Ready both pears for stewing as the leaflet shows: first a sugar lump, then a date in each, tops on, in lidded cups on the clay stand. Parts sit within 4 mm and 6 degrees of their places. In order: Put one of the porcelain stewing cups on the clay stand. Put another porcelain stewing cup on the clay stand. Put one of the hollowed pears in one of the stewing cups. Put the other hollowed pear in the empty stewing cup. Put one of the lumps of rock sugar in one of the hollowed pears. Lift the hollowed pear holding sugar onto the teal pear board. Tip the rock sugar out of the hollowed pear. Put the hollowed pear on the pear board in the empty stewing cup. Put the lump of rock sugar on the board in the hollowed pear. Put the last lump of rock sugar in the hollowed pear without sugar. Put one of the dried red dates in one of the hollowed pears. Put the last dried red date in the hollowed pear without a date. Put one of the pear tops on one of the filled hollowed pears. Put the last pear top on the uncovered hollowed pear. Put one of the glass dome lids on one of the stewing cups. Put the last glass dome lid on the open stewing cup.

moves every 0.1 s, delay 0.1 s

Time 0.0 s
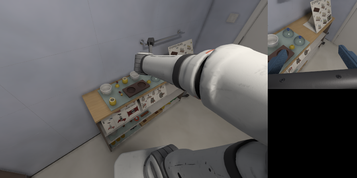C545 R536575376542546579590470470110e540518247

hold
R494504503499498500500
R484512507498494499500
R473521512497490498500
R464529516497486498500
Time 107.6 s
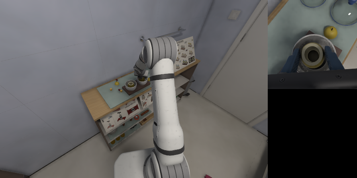C545 R523646436516581556596500472052e524540332

R500505499501500500500
R500510499
R501511499
R501509500500500500508
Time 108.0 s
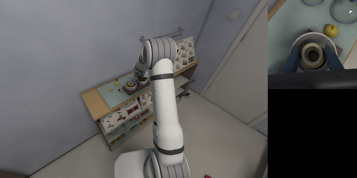C545 R523649436516581557596500472052e523541333

R500505500
hold
hold
hold
hold
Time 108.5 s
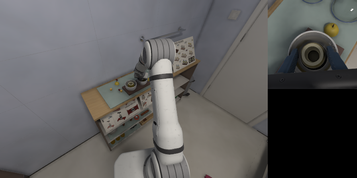C545 R523651436516581557596500472060e523542334

R500489500
R499477499500500500474
R494464497500502500500
R486460495501503500500
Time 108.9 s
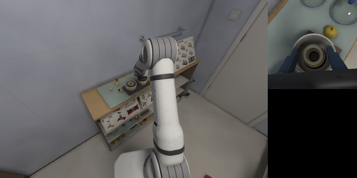C545 R522642435517581557596501471056e523538329

R472468490501505500500
R461481485500507500500
R455494484500508499500
R454503483501509499500
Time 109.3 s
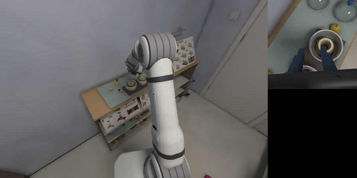C545 R509632431521580556593501464034e519535324

R454510483501510499500
R454513483501510499500
R455515483501510500500
R456516483501511500500
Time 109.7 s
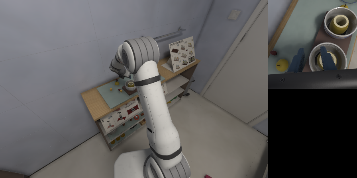C545 R489637424530579554587500451034e507538323

R456516483501510499500
R456517483501510499500
R456517482501510499500
R455517482500509499500
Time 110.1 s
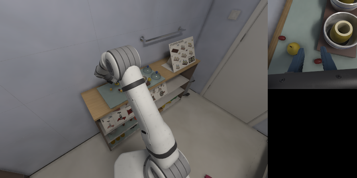C545 R468645416540577549577500436034e489548325

R456516483500507500500
R459515485501506500500
R468512488500504500500
R477509491500503500500
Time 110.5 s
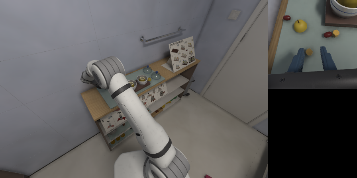C545 R450651409545577545571500429034e478557325

R489504496
R497501499500500500500
hold
hold
